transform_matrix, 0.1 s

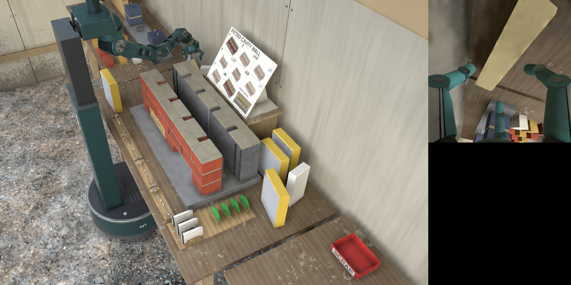R 633 305 868, 4 21 -98, -99 17 0, 100, tips 0 -59 153, 50 29 152, -50 29 153. Base. Camera -291 -1757 2245, 34 64 -68, 88 -47 0
matrix: -0.168 -0.985 0.036 0.633 -0.963 0.172 0.209 0.305 -0.212 0.001 -0.977 0.868; gripper: 0.100; thumb: 0.000 -0.059 0.153; index: 0.050 0.029 0.152; middle: -0.050 0.029 0.153
base: 0.000 0.000 0.000

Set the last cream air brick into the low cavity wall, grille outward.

matrix: -0.169 -0.985 0.036 0.633 -0.963 0.173 0.209 0.304 -0.212 0.000 -0.977 0.867; index: 0.051 0.029 0.152
base: 0.000 0.000 0.001
